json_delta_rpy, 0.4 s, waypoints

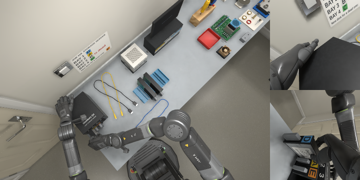R 491 170 108, 59 15 -79, -17 98 6, 21, tips 15 32 124, 23 68 125, 7 69 125, -10 43 56, -22 42 51. L 735 202 108, 30 -14 -94, -95 1 -30, 0, tips 65 -96 80, 23 -80 105, 5 -84 111, -13 -78 106, -32 -69 91. Base. Camera 420 -53 1069, 19 -12 -97, -54 -84 0

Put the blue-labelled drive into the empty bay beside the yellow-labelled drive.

{"right": {"position": {"x": 10.4, "y": 1.6, "z": 0.9}, "rotation": {"roll": 0.0, "pitch": 0.0, "yaw": 0.1}, "grip": 0.06, "thumb": {"thumb_x": 1.5, "thumb_y": 25.0, "thumb_z": -10.0}, "index": {"index_x": -1.7, "index_y": -13.0, "index_z": -3.8}, "middle": {"middle_x": -0.9, "middle_y": -12.8, "middle_z": -4.9}, "ring": {"ring_x": -0.1, "ring_y": 0.3, "ring_z": -0.1}, "little": {"little_x": 0.6, "little_y": -0.8, "little_z": 0.6}}, "left": {"position": {"x": -0.4, "y": -0.4, "z": -0.3}, "rotation": {"roll": 0.1, "pitch": 0.0, "yaw": 0.0}, "thumb": {"thumb_x": 0.0, "thumb_y": 0.0, "thumb_z": -0.4}, "index": {"index_x": 0.0, "index_y": -0.1, "index_z": -0.1}, "middle": {"middle_x": 0.0, "middle_y": 0.6, "middle_z": -0.1}, "ring": {"ring_x": 0.3, "ring_y": 0.5, "ring_z": 0.3}, "little": {"little_x": -0.1, "little_y": 0.3, "little_z": -0.1}}, "base": {"forward": 0.1, "left": 0.0, "turn_left": 0.0}}
